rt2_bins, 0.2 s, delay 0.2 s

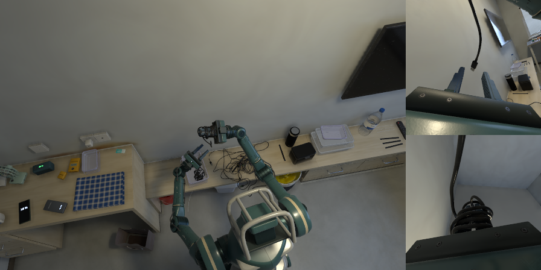R 548 24 886, 15 89 43, -90 30 -30, 9. L 624 0 556, 28 -93 25, -67 -37 -64, 40. Base. Camera -92 217 1998, 48 -15 -86, -40 -91 -7

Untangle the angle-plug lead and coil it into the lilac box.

0 128 128 128 128 128 128 255 131 119 131 128 128 128 161 128 128 128
